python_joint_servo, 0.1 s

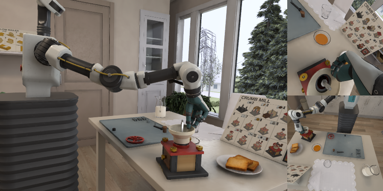R joints 60 41 42 37 -89 -41, 521 -587 920, -26 -3 -96, 94 22 -26, 0, tips 15 39 124, 23 53 125, 6 52 125, -10 43 56, -22 41 51. Torso joints 327. Base. Camera -38 -1205 1143, 47 87 -12, 88 -47 3
arm.servo_j([1.047, 0.717, 0.726, 0.653, -1.558, -0.715])
arm.gripper.move(0.000)
arm.move_thumb(0.015, 0.039, 0.124)
arm.move_index(0.023, 0.053, 0.125)
arm.move_middle(0.006, 0.052, 0.125)
arm.move_ring(-0.010, 0.043, 0.056)
arm.move_little(-0.022, 0.041, 0.051)
torso.move(0.327)
base.move(0.000, 0.000, 0.000)

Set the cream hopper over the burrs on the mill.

arm.servo_j([1.170, 0.675, 0.520, 0.533, -1.502, -0.777])
arm.move_thumb(0.015, 0.053, 0.119)
arm.move_index(0.022, 0.047, 0.122)
arm.move_middle(0.006, 0.047, 0.122)
arm.move_little(-0.021, 0.041, 0.051)
